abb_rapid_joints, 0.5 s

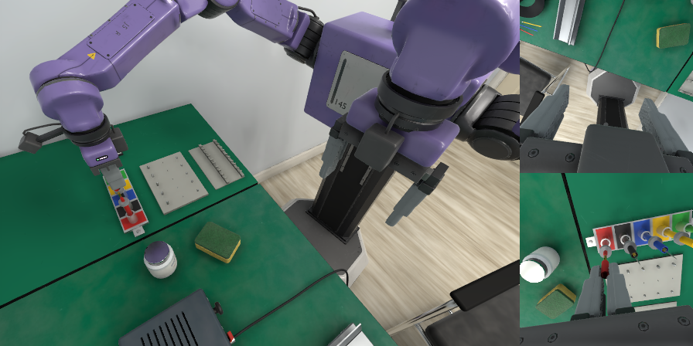R joints 123 16 24 59 125 84 -2, 639 -263 162, -1 0 -100, -17 -99 0, 10. L joints 151 34 55 103 -10 -106 86, 431 137 340, 0 0 -100, 0 -100 0, 94. Torso joints 664. Base. Camera 692 182 600, -51 -44 -74, -71 70 7
T_ROB_R: MoveAbsJ [122.9,16.2,24.2,59.3,125.2,83.6,-2.2], vmax, fine, tool0;
T_ROB_R: g_MoveTo 9.7;
T_ROB_L: MoveAbsJ [150.6,34.3,55.2,103.1,-9.6,-105.9,85.7], vmax, fine, tool0;
T_ROB_L: g_MoveTo 94.0;
Set_torso [664.2];
Set_base [0.0,0.0,0.0];

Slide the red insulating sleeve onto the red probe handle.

T_ROB_R: MoveAbsJ [120.2,16.7,24.7,60.0,125.2,79.8,-0.2], vmax, fine, tool0;
T_ROB_R: g_MoveTo 8.6;
Set_base [0.1,0.0,0.0];
